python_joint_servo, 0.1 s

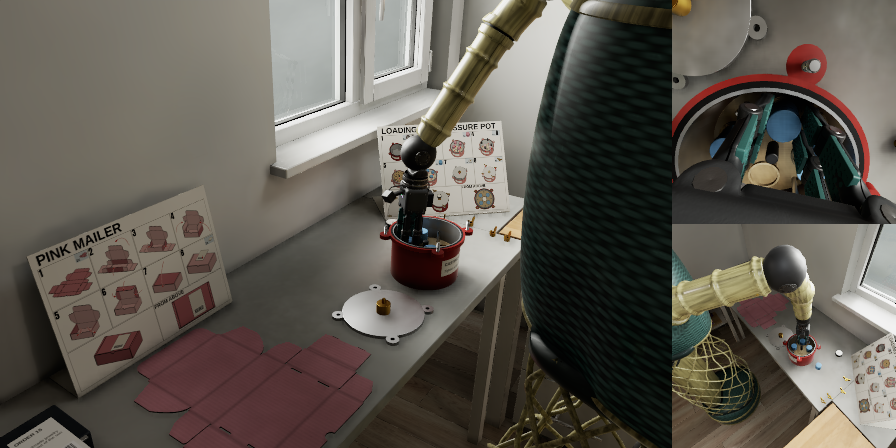R joints 110 18 25 103 -74 -28 1, 700 -137 110, 3 5 -100, 90 -44 0, 34. Torso joints 837. Base. Camera -343 756 810, 76 -49 -44, -54 -84 0
arm.servo_j([1.924, 0.310, 0.443, 1.797, -1.297, -0.485, 0.013])
arm.gripper.move(0.034)
torso.move(0.837)
base.move(0.000, 0.000, 0.000)

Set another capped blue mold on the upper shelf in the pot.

arm.servo_j([1.923, 0.311, 0.443, 1.796, -1.296, -0.485, 0.011])
arm.gripper.move(0.049)
